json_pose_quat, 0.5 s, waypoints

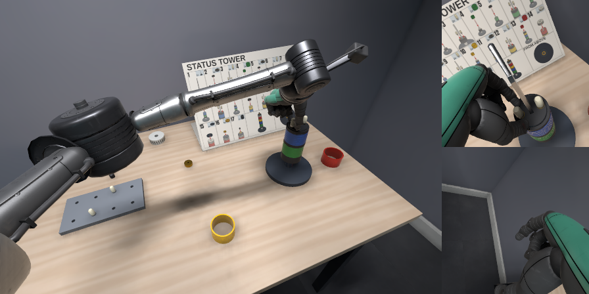R 554 -620 1013, 0 -1 -100, 100 0 0, 49, tips 15 3 124, 15 90 125, 6 43 74, -10 40 66, -22 39 60. L 639 -19 950, 15 -25 -96, -87 -50 -1, 10, tips 15 -29 125, 15 -64 126, 6 -43 74, -10 -40 66, -21 -39 59. Base. Head 16 31. Camera 165 24 1256, 72 24 -65, 27 -96 -5
{"right": {"position": [0.554, -0.620, 1.013], "rotation": [0.002, 0.707, 0.708, -0.002], "gripper": 0.049, "thumb": [0.015, 0.003, 0.124], "index": [0.015, 0.090, 0.125], "middle": [0.006, 0.043, 0.074], "ring": [-0.010, 0.040, 0.066], "little": [-0.022, 0.039, 0.060]}, "left": {"position": [0.639, -0.019, 0.950], "rotation": [0.069, 0.855, -0.497, 0.130], "gripper": 0.010, "thumb": [0.015, -0.029, 0.125], "index": [0.015, -0.064, 0.126], "middle": [0.006, -0.043, 0.074], "ring": [-0.010, -0.040, 0.066], "little": [-0.021, -0.039, 0.059]}, "base": [0.000, 0.000, 0.000], "head": [0.279, 0.543]}

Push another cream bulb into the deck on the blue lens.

{"right": {"position": [0.554, -0.619, 1.013], "gripper": 0.048, "middle": [0.006, 0.044, 0.074], "ring": [-0.010, 0.041, 0.065], "little": [-0.021, 0.039, 0.059]}, "left": {"position": [0.639, -0.017, 0.951], "gripper": 0.008, "thumb": [0.015, -0.030, 0.125]}}
